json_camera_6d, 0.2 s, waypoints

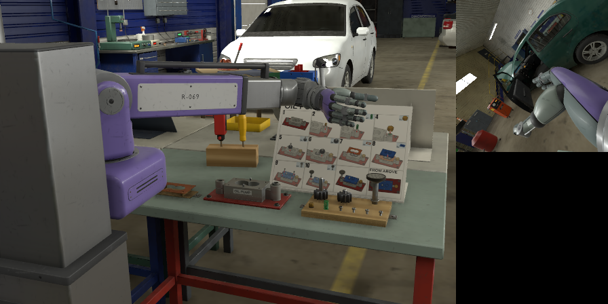R 330 -117 1204, 89 15 -43, -45 28 -85, 93, tips 15 -10 122, 21 103 119, 4 105 123, -13 105 119, -28 102 98. Base. Camera 563, -3 -96 -27
{"arm": {"position": [0.330, -0.117, 1.204], "rotation": [0.011, -0.949, -0.315, -0.455, 0.276, -0.847], "gripper": 0.093, "thumb": [0.015, -0.010, 0.122], "index": [0.021, 0.103, 0.119], "middle": [0.004, 0.105, 0.123], "ring": [-0.013, 0.105, 0.119], "little": [-0.028, 0.102, 0.098]}, "base": [0.000, 0.000, 0.000]}

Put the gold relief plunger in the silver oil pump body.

{"arm": {"position": [0.330, -0.117, 1.204], "rotation": [0.010, -0.949, -0.315, -0.455, 0.276, -0.847], "gripper": 0.093, "thumb": [0.015, -0.010, 0.122], "index": [0.020, 0.103, 0.119], "middle": [0.004, 0.102, 0.123], "ring": [-0.013, 0.105, 0.119], "little": [-0.028, 0.101, 0.098]}, "base": [0.000, 0.000, 0.000]}
